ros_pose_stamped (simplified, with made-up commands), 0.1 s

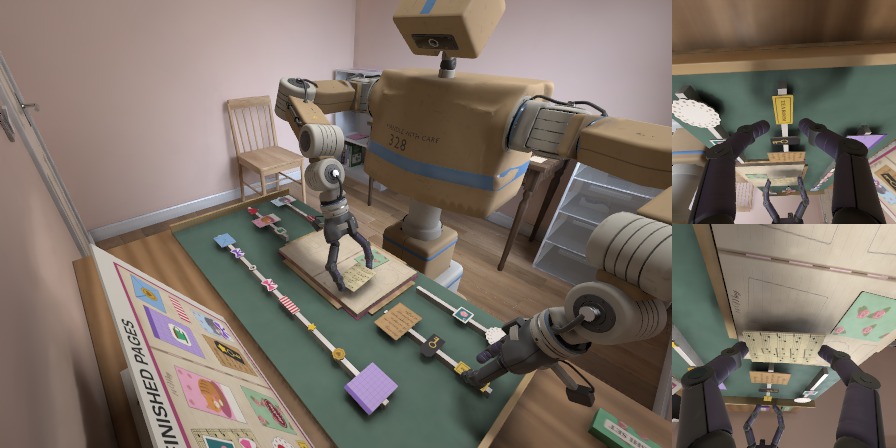R 391 75 57, -4 41 -91, -100 -9 1, 81, tips 0 -50 146, 0 48 147. L 406 375 58, 0 -43 -90, 100 -2 0, 33, tips 0 25 146, 0 -25 147. Base. Camera 798 448 524, -58 -63 -52, -74 67 2
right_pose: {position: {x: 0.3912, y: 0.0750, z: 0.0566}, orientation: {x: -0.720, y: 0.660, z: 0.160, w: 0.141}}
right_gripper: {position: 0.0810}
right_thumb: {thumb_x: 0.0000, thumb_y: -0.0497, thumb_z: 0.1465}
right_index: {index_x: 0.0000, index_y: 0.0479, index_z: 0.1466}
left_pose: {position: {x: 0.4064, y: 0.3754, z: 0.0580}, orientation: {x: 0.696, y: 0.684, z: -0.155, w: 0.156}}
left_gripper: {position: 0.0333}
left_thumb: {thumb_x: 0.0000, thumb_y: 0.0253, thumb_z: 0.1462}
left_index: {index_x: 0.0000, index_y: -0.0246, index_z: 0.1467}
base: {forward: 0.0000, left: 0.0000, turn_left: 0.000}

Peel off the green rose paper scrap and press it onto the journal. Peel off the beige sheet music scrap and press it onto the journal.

right_pose: {position: {x: 0.4010, y: 0.1041, z: 0.0520}, orientation: {x: -0.720, y: 0.660, z: 0.158, w: 0.145}}
right_gripper: {position: 0.0665}
right_thumb: {thumb_x: 0.0000, thumb_y: -0.0473, thumb_z: 0.1465}
right_index: {index_x: 0.0000, index_y: 0.0447, index_z: 0.1468}
left_pose: {position: {x: 0.4074, y: 0.3768, z: 0.0417}, orientation: {x: 0.696, y: 0.684, z: -0.153, w: 0.154}}
left_gripper: {position: 0.0329}
left_index: {index_x: 0.0000, index_y: -0.0246, index_z: 0.1469}
